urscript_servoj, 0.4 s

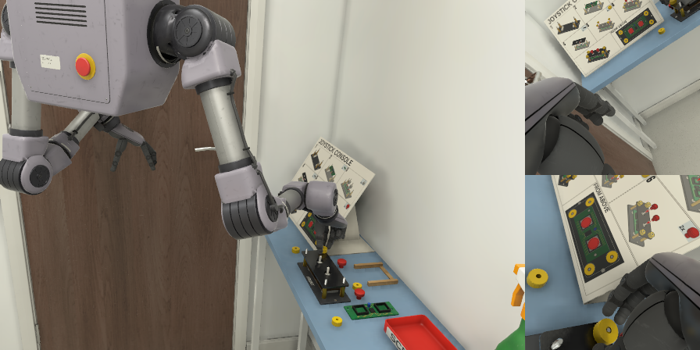R joints -13 23 97 18 -47 9, 407 -413 866, -1 0 -100, 100 -7 -1, 29, tips 15 25 124, 22 69 125, 5 70 125, -11 41 61, -27 39 55. L joints -17 -2 139 25 -94 -39, 320 189 1018, 0 0 -100, -70 72 0, 96, tips 15 12 123, 26 -105 124, 5 -106 125, -16 -106 122, -40 -102 103. Torso joints 615. Base. Camera -721 -684 1484, 87 37 -34, 41 -91 6
servoj([-0.2297, 0.4098, 1.6844, 0.3077, -0.8181, 0.1596]) # right
rq_move(178) # right
set_thumb([0.015, 0.025, 0.124]) # right
set_index([0.022, 0.069, 0.125]) # right
set_middle([0.005, 0.070, 0.125]) # right
set_ring([-0.011, 0.041, 0.061]) # right
set_little([-0.027, 0.039, 0.055]) # right
servoj([-0.3027, -0.0278, 2.4297, 0.4316, -1.6451, -0.6733]) # left
rq_move(0) # left
set_thumb([0.015, 0.012, 0.123]) # left
set_index([0.026, -0.105, 0.124]) # left
set_middle([0.005, -0.106, 0.125]) # left
set_ring([-0.016, -0.106, 0.122]) # left
set_little([-0.040, -0.102, 0.103]) # left
set_torso([0.615])
set_base([0.000, 0.000, 0.0000])

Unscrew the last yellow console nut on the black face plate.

servoj([-0.1153, 0.1584, 1.5612, -0.4193, -1.1149, 1.1251]) # right
rq_move(176) # right
set_thumb([0.015, 0.024, 0.124]) # right
set_index([0.022, 0.069, 0.124]) # right
set_ring([-0.011, 0.040, 0.066]) # right
set_little([-0.027, 0.038, 0.060]) # right
servoj([-0.3020, -0.0293, 2.4292, 0.4305, -1.6453, -0.6745]) # left
